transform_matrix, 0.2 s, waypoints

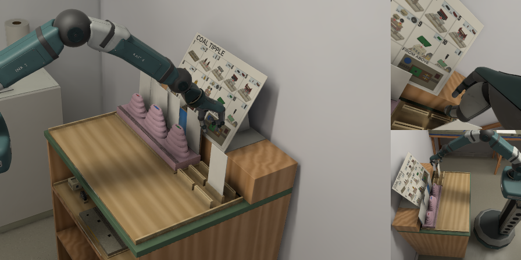R 774 -81 230, 7 2 -100, 98 -18 6, 11, tips 15 28 124, 15 66 125, 7 43 74. Camera -8 -1338 1161, 42 73 -54, 89 -46 7
matrix: 0.177 0.982 0.070 0.774 0.984 -0.179 0.022 -0.081 0.034 0.065 -0.997 0.230; gripper: 0.011; thumb: 0.015 0.028 0.124; index: 0.015 0.066 0.125; middle: 0.007 0.043 0.074

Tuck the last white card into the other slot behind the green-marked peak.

matrix: 0.286 0.954 0.095 0.767 0.956 -0.290 0.035 -0.141 0.061 0.081 -0.995 0.226; index: 0.014 0.066 0.125; middle: 0.007 0.043 0.073
